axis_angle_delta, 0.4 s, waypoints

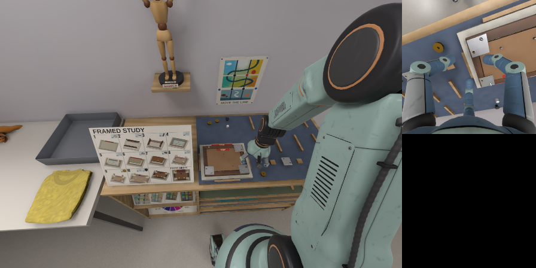R 359 -61 93, 0 2 -100, 75 66 1, 59, tips 0 -38 146, 33 19 146, -32 19 147. Base. Camera 43 205 737, 61 -4 -79, -7 -100 0

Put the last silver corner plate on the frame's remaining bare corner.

position: 1.0 -12.8 -0.1; rotation: -0.01 -0.02 1.00 29.3; gripper: 5.9; thumb: 0.0 0.0 0.0; index: 0.0 0.0 0.0; middle: 0.0 -0.1 0.0
base: 0.0 0.0 0.0
